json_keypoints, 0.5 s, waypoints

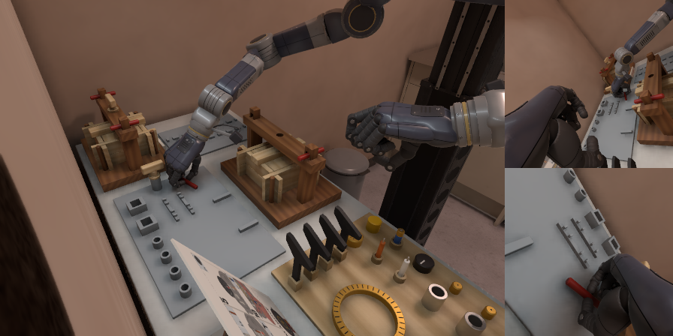R 611 -260 9, 7 -20 -98, 94 34 0, 1, tips 17 34 106, 18 57 108, 6 43 73, -10 40 65, -21 39 58. L 424 133 257, 26 -39 -88, -48 74 -47, 17, tips 17 -25 107, 17 -70 107, 6 -43 74, -10 -40 66, -21 -39 60. Base. Camera 808 403 549, -43 -68 -59, -85 53 0
{"right": {"points": [603.1, -236.1, 126.0, 601.5, -263.5, 8.7, 621.4, -256.3, 8.7], "thumb": [17.4, 33.8, 106.3], "index": [18.5, 56.5, 108.0], "middle": [6.2, 43.4, 73.1], "ring": [-9.8, 40.3, 64.5], "little": [-21.2, 38.9, 58.3]}, "left": {"points": [392.3, 179.8, 362.6, 415.0, 146.4, 248.1, 432.9, 119.0, 265.6], "thumb": [17.3, -24.5, 106.7], "index": [17.5, -69.8, 107.4], "middle": [6.2, -43.4, 74.3], "ring": [-10.1, -40.4, 66.4], "little": [-21.2, -38.9, 59.7]}, "base": [0.0, 0.0, 0.000]}

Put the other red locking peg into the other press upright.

{"right": {"points": [576.5, -236.7, 166.2, 580.8, -263.3, 48.8, 597.5, -252.2, 48.6], "thumb": [18.4, 36.7, 104.6], "index": [19.4, 52.7, 106.2], "middle": [6.2, 43.5, 67.1], "ring": [-9.8, 41.2, 59.7], "little": [-21.4, 40.2, 54.0]}, "left": {"points": [392.2, 179.8, 362.6, 414.9, 146.5, 248.0, 433.0, 118.8, 265.8], "thumb": [17.2, -24.6, 106.6], "index": [17.7, -69.7, 108.4], "middle": [6.2, -43.5, 73.7], "ring": [-10.1, -40.6, 66.5], "little": [-20.9, -38.8, 59.6]}, "base": [0.4, 0.0, 0.000]}
